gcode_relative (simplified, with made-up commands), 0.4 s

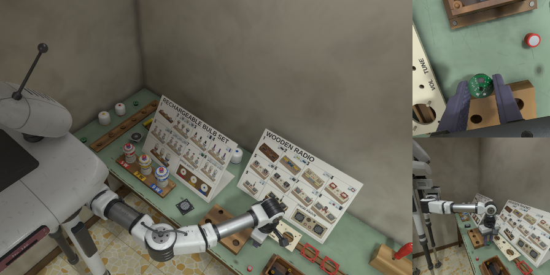R 550 -563 72, -1 -1 -100, -100 0 1, 28. Base. Camera -18 -660 1199, 56 37 -74, 62 -78 7

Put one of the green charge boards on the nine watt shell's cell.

G91 G1 X-1.6 Y78.7 Z68.3 A0.0 B0.0 C0.0 S0.5
